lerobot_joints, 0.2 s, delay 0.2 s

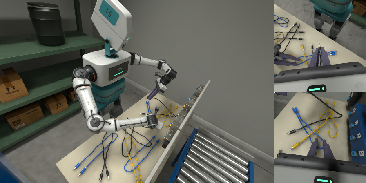R joints 64 24 -71 79 95 -64 -49, 511 33 23, -3 65 -76, 100 5 0, 24. L joints 79 45 -70 105 112 -99 -77, 365 139 136, -33 -28 -90, -64 77 -1, 13. Torso joints 371. Base. Camera 672 -615 764, -40 70 -59, 81 58 14
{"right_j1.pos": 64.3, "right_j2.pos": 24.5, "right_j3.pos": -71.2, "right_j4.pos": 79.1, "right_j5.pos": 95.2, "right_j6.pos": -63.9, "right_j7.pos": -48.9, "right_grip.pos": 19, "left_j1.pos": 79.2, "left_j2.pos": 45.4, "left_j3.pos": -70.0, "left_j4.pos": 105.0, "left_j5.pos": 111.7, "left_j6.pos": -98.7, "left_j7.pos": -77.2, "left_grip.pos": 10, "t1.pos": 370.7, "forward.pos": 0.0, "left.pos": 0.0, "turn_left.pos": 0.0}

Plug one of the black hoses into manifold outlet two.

{"right_j1.pos": 64.3, "right_j2.pos": 24.5, "right_j3.pos": -71.4, "right_j4.pos": 79.1, "right_j5.pos": 94.9, "right_j6.pos": -63.8, "right_j7.pos": -48.7, "right_grip.pos": 19, "left_j1.pos": 87.5, "left_j2.pos": 56.1, "left_j3.pos": -65.3, "left_j4.pos": 108.8, "left_j5.pos": 118.4, "left_j6.pos": -95.9, "left_j7.pos": -51.2, "left_grip.pos": 0, "t1.pos": 370.2, "forward.pos": 0.0, "left.pos": 0.0, "turn_left.pos": 0.0}
